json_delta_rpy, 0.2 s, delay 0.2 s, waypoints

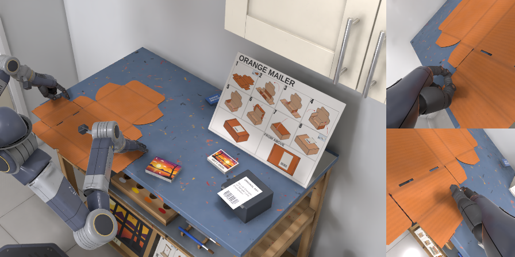R 425 -195 787, -15 -5 -99, 94 31 -16, 30, tips 55 104 75, 27 144 97, 4 153 102, -18 145 97, -39 120 88. L 467 257 788, 1 0 -100, -97 26 -1, 0, tips 33 -78 94, 29 -109 121, 6 -40 64, -10 -37 59, -22 -38 54. Base. Camera -285 -1167 2039, 54 50 -68, 67 -74 0

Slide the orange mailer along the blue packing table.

{"right": {"position": {"x": -2.8, "y": 0.2, "z": -0.5}, "rotation": {"roll": -0.1, "pitch": 0.4, "yaw": 0.0}, "grip": 0.30, "thumb": {"thumb_x": 0.1, "thumb_y": 0.5, "thumb_z": 0.2}, "index": {"index_x": 0.1, "index_y": 0.1, "index_z": -0.1}, "middle": {"middle_x": 0.3, "middle_y": -1.1, "middle_z": 1.3}, "ring": {"ring_x": -0.3, "ring_y": 0.5, "ring_z": 0.3}, "little": {"little_x": -1.0, "little_y": 2.3, "little_z": -3.2}}, "left": {"position": {"x": -4.7, "y": 0.7, "z": -1.5}, "rotation": {"roll": 0.1, "pitch": 0.4, "yaw": -0.1}, "thumb": {"thumb_x": 0.0, "thumb_y": -0.5, "thumb_z": -0.2}, "index": {"index_x": 0.1, "index_y": 1.0, "index_z": 0.1}, "middle": {"middle_x": 0.0, "middle_y": -0.1, "middle_z": -0.3}, "ring": {"ring_x": -0.1, "ring_y": -0.1, "ring_z": -0.2}, "little": {"little_x": 0.3, "little_y": 0.0, "little_z": 0.8}}, "base": {"forward": -0.3, "left": 0.0, "turn_left": 0.0}}
